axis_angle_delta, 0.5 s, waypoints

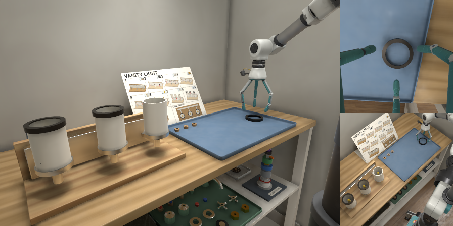R 421 -678 66, 0 1 -100, -61 -79 0, 100, tips 0 -56 199, 49 28 199, -49 29 199. Base. Camera 36 349 369, 66 -69 -30, -73 -68 -3

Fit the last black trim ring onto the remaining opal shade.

position: -0.1 -0.4 -1.7; rotation: -0.84 -0.55 -0.06 0.4; gripper: 10.1; thumb: 0.0 0.0 0.0; index: 0.1 0.1 0.0; middle: 0.0 0.0 0.0
base: 0.0 0.0 0.0
